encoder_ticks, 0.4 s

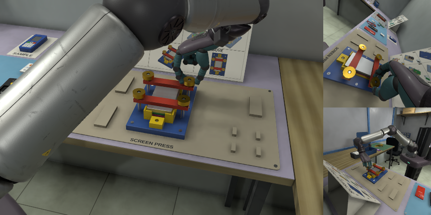R joints 12 58 22 50 17 86 -109, 640 74 77, 0 0 -100, -31 95 0, 21, tips 11 29 124, 24 65 125, 7 65 125, -10 40 63, -21 39 57. Torso joints 614. Camera 105 -316 503, 58 53 -62, 68 -73 2
2181,2704,2298,2612,2238,3024,812,21,11,29,124,24,65,125,7,65,125,-10,40,63,-21,39,57,614

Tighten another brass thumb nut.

2216,2542,2255,2900,2367,2643,1087,6,22,63,109,21,46,118,5,47,117,-10,40,59,-21,40,54,614
